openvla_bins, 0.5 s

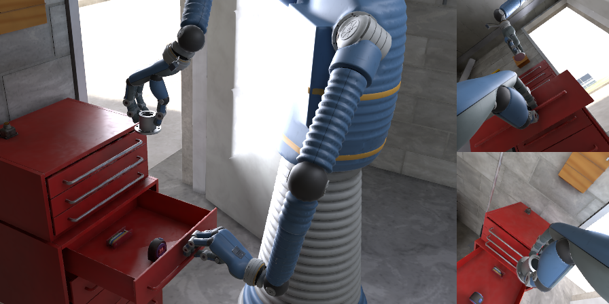R -268 -115 1725, -5 89 46, -93 -21 31, 48, tips 27 37 198, 37 110 199, 7 111 200, -22 106 194. L -106 339 1813, -77 23 60, 40 90 18, 0, tips 26 -63 197, 37 -88 199, 7 -89 199, -22 -92 193. Camera 1173, 3 -89 -46

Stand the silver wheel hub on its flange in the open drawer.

160 138 111 128 127 127 56 128 128 128 128 128 128 128 128 128 128 128 128 128 128 128 128 128 128 0 128 128 128 128 128 128 128 128 128 128 128 128
